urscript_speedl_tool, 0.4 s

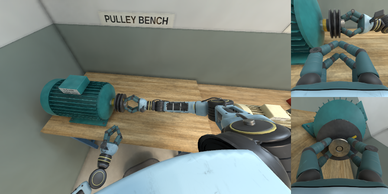R -123 532 361, -99 0 12, 6 -83 55, 35, tips 19 -26 131, 19 26 131, -19 25 131, -19 -26 131. L -169 559 198, 16 10 98, 99 1 -16, 0, tips 18 4 130, 19 -9 131, -19 -7 130, -19 6 130. Base. Head -22 52. Camera 1485, 0 79 61, 100 0 0

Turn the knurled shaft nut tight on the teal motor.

speedl(in_tool([-0.001, 0.000, 0.001, 0.01, 0.01, 2.04]), a=5) # right
rq_move(208) # right
set_thumb([0.000, 0.000, 0.000]) # right
set_index([0.000, 0.000, 0.000]) # right
set_middle([0.000, 0.000, 0.000]) # right
set_ring([0.000, 0.000, 0.000]) # right
speedl(in_tool([0.000, 0.000, 0.000, 0.00, 0.00, 0.00]), a=5) # left
rq_move(255) # left
set_thumb([0.000, 0.000, 0.000]) # left
set_index([0.000, 0.000, 0.000]) # left
set_middle([0.000, 0.000, 0.000]) # left
set_ring([0.000, 0.000, 0.000]) # left
set_base([0.000, 0.000, 0.000])
set_head([0.00, 0.00])
